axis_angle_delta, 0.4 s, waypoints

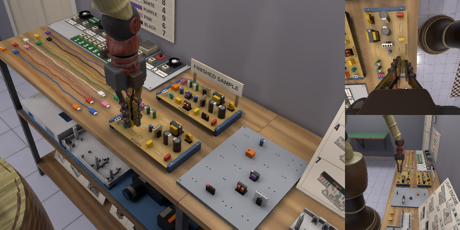R 514 32 61, 0 -1 -100, -99 11 0, 8. Camera 45 -475 668, 60 46 -65, 62 -78 1

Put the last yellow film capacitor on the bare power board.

position: 0.1 0.2 -1.0; rotation: 0.87 -0.49 -0.11 0.5; gripper: 0.0
